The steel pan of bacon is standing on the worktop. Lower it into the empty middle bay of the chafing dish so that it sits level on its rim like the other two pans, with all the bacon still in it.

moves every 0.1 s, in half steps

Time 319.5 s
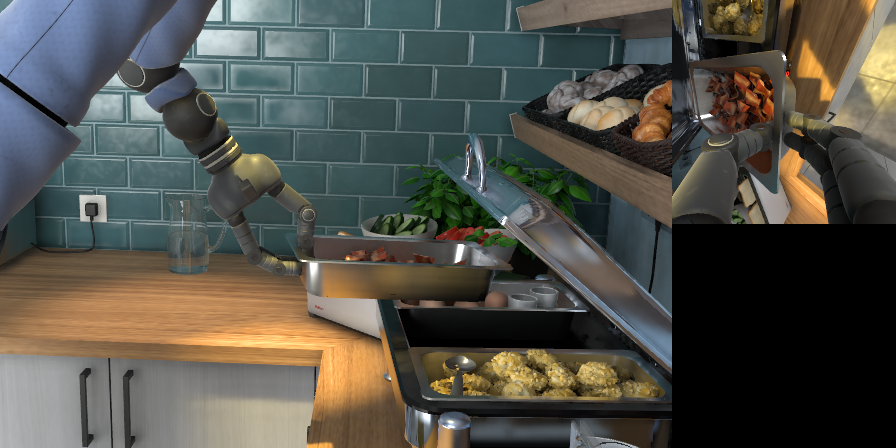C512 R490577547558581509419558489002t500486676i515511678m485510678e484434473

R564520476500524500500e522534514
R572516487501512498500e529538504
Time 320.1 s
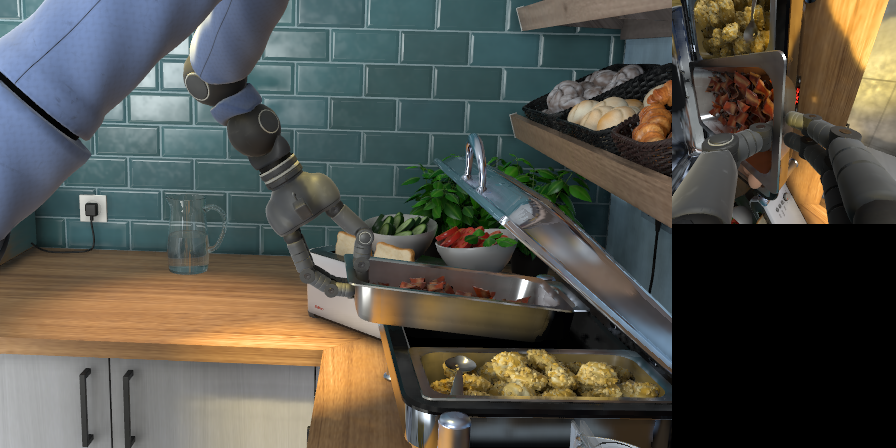C512 R511583543555584501416555499002t500486676i515511678m485511678e496441467

R518496500e502518514
Re496508521
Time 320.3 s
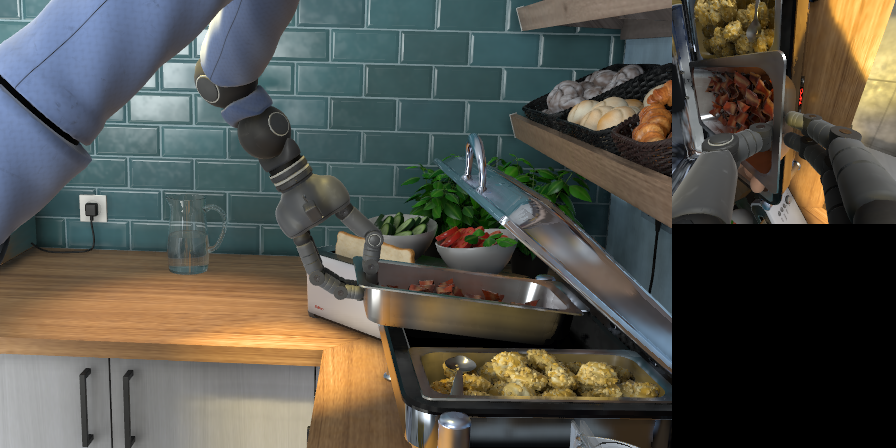C512 R513584543554584501416554499002t500486676i515511678m485511678e497443466

hold
R496494500501500489500
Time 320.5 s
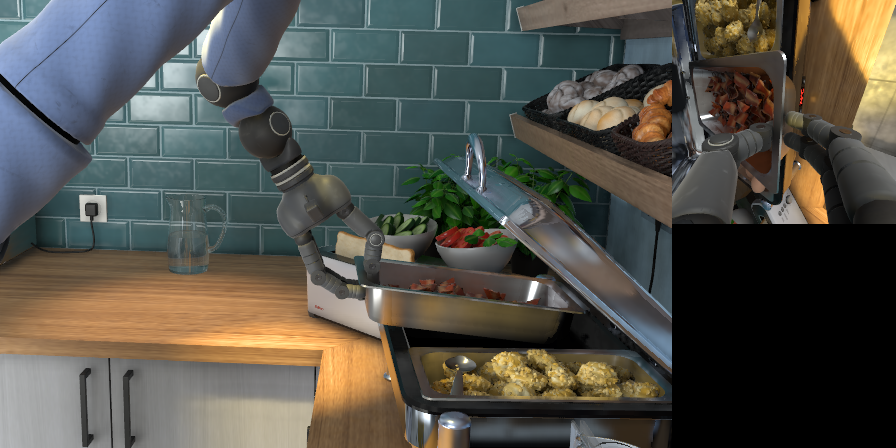C512 R513584543554584501416554499002t500486676i515511678m485511678e497443465

R496494500500500487500t500525487i500482492
R495494502
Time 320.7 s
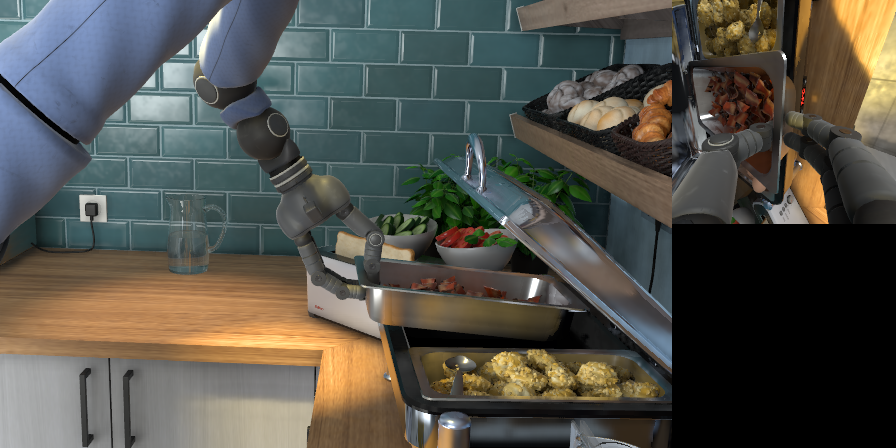C512 R514584543556583501417556499002t500486676i515511678m485510678e497442467

R495494502498500490500
R496494500498500490500
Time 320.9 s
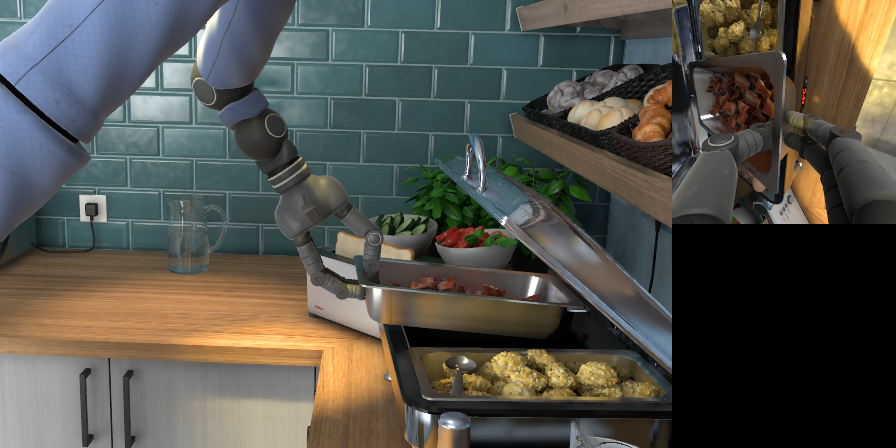C512 R513584543557582501418557499002t500486676i515511678m485511678e496442468

hold
R498494499500500491500
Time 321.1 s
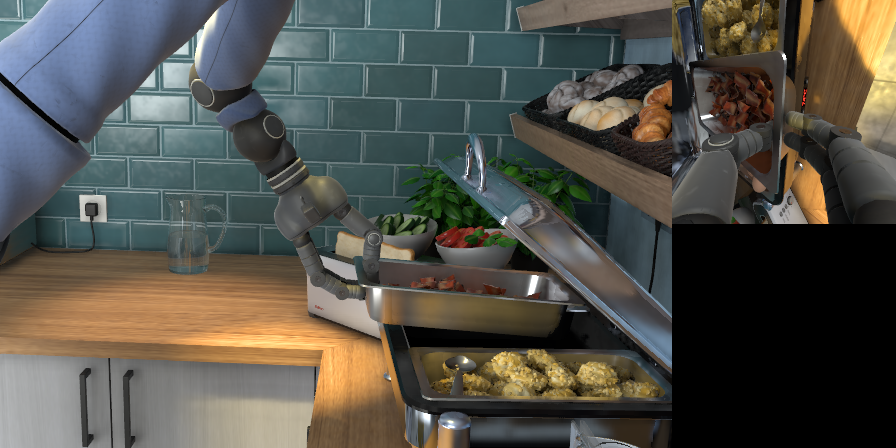C512 R513584543558582501418558498002t500486676i515511678m485511678e496442469

R509494500
R521496499
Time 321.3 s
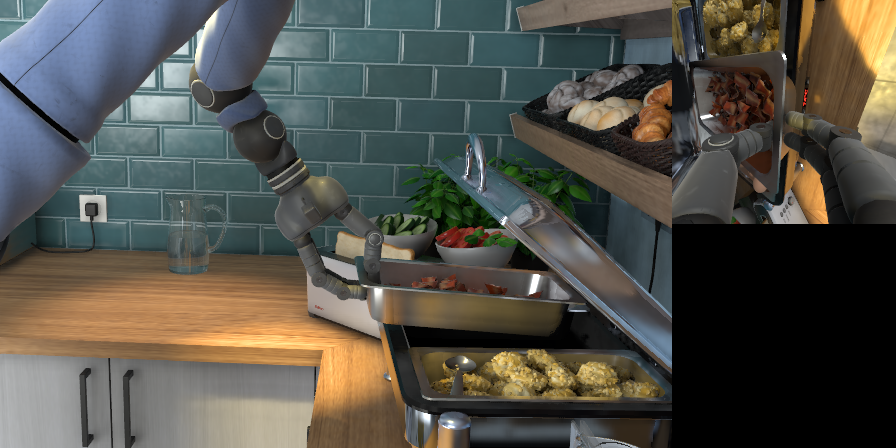C512 R514584543558581501419558498002t500486676i515511678m485511678e496442468

R534500499
R540500500500502496500
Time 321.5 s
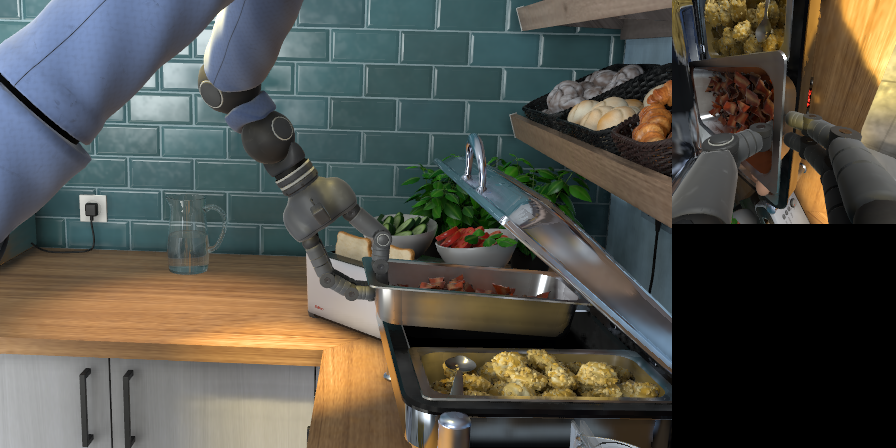C512 R518584543558581501419558498002t500486676i515511678m485511678e498444467

R543500499
R540502500
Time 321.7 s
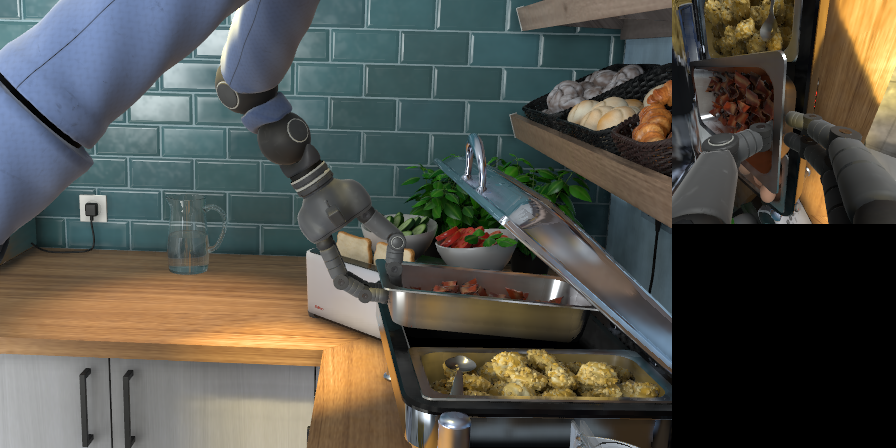C512 R523585543557582500418557499002t500486676i515511678m485511678e501446465

R536508500
R529516501
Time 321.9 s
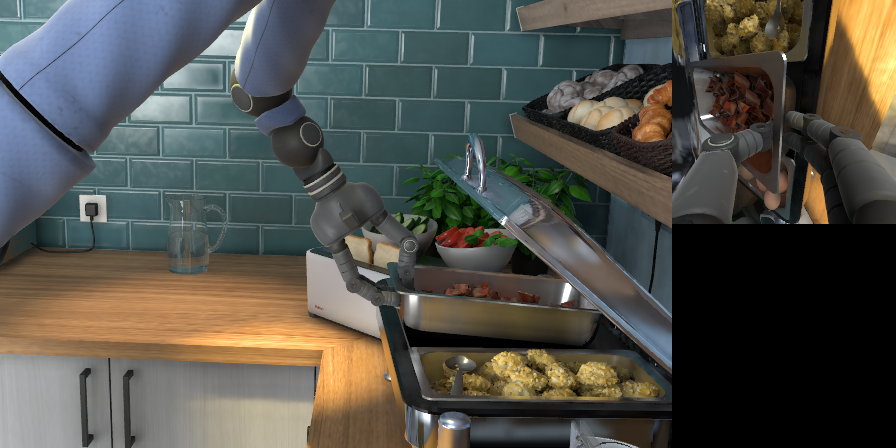C512 R528586543557582500418557499002t500486676i515511678m485511678e503447464

R515520501
R502520501
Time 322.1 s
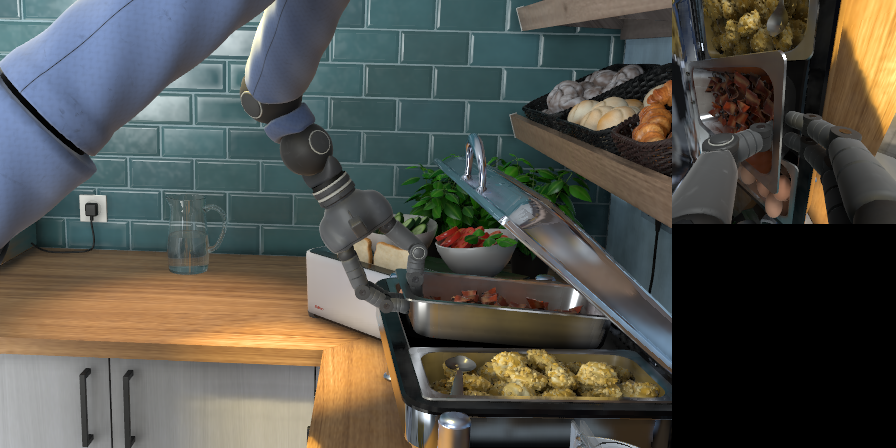C512 R530589543557582500418557499002t500486676i515511678m485511678e505450464

R496508500
hold
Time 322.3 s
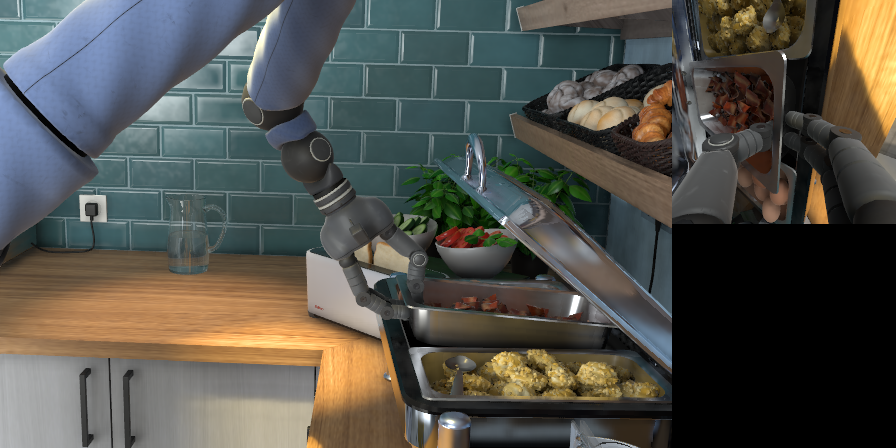C512 R530591543557582500418557499002t500486676i515511678m485511678e506451465

hold
hold
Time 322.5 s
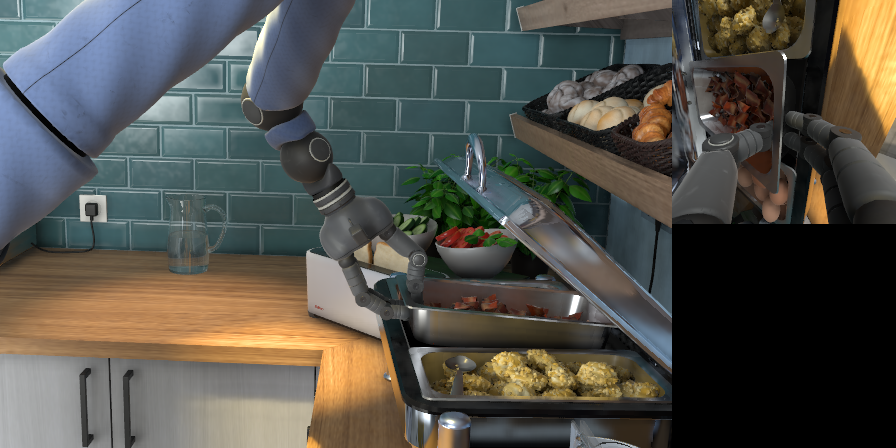C512 R530591543557582500418557499002t500486676i515511678m485511678e506451465

hold
hold
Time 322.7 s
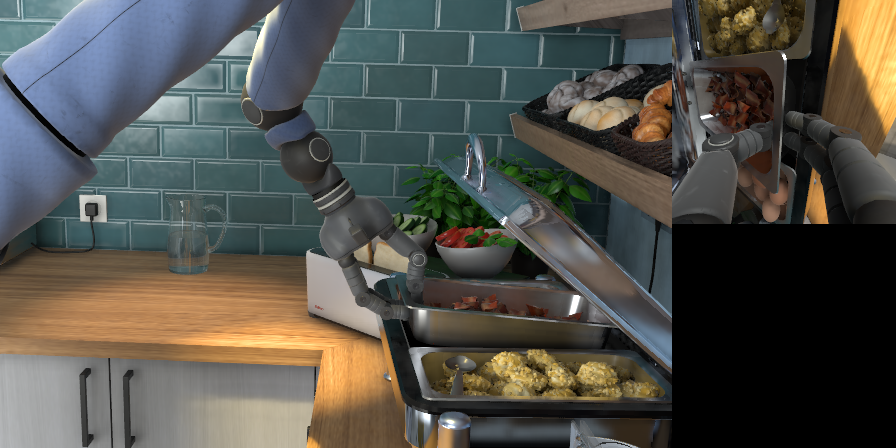C512 R530591543557582500418557499002t500486676i515511678m485511678e506451465

R496494503
R496494503
